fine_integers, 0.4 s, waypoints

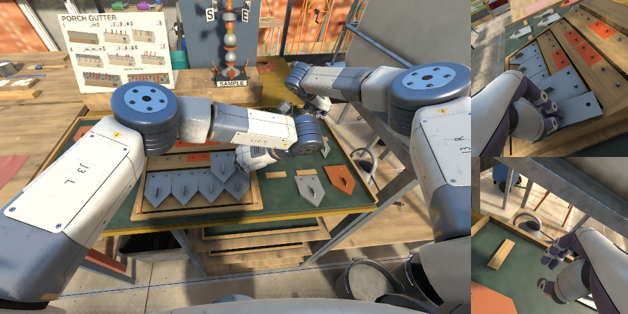R 724 -362 92, 19 -5 -98, 1 -100 6, 20, tips 15 30 124, 23 64 125, 7 64 125, -10 40 66, -22 39 59. L 498 -66 96, 31 9 -95, 4 -100 -8, 0, tips 14 -38 124, 23 -49 125, 6 -52 125, -10 -43 56, -22 -42 51. Base. Camera 127 -6 558, 65 -5 -76, -8 -100 0
72413,-36154,9193,30718,303,2975,1969,1465,2967,12423,2347,6450,12548,662,6423,12506,-975,4029,6608,-2160,3932,5948,49786,-6553,9556,-30179,-376,-4870,0,1376,-3765,12399,2303,-4914,12521,560,-5190,12470,-986,-4316,5609,-2171,-4159,5067,0,0,0

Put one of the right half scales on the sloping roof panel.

72445,-36153,9184,30719,301,2971,2019,1462,2977,12422,2344,6455,12547,660,6429,12503,-985,4000,6561,-2134,3921,5907,49507,-6113,9143,-30450,-2212,-4753,0,1717,-5528,11721,2198,-4511,12321,531,-4585,12164,-997,-4342,5602,-2134,-4160,5062,1,0,0
